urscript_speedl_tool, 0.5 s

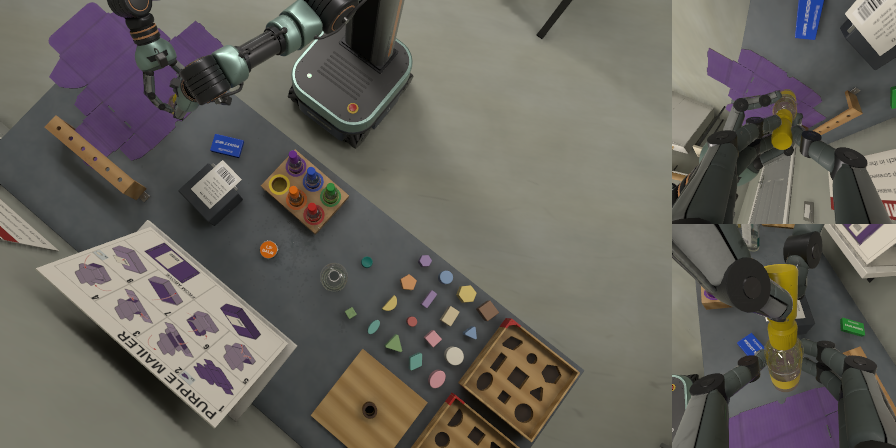R -381 1083 484, 23 72 -66, -80 -25 -54, 30, tips 0 -24 145, 12 23 146, -12 24 146. L -349 1018 465, -48 84 24, -24 14 -96, 10, tips 0 15 145, 12 -11 146, -12 -14 145. Base. Camera 1303, 0 99 17, 100 0 0

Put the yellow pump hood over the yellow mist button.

speedl(in_tool([0.000, 0.000, 0.000, 0.00, 0.00, 0.00]), a=5) # right
rq_move(223) # right
set_thumb([0.000, 0.000, 0.000]) # right
set_index([0.000, 0.000, 0.000]) # right
set_middle([0.000, 0.000, 0.000]) # right
speedl(in_tool([0.003, 0.003, 0.016, 0.00, 0.00, 0.00]), a=5) # left
rq_move(255) # left
set_thumb([0.000, 0.000, 0.000]) # left
set_index([0.000, 0.000, 0.000]) # left
set_middle([0.000, 0.000, 0.000]) # left
set_base([0.000, 0.000, 0.000])
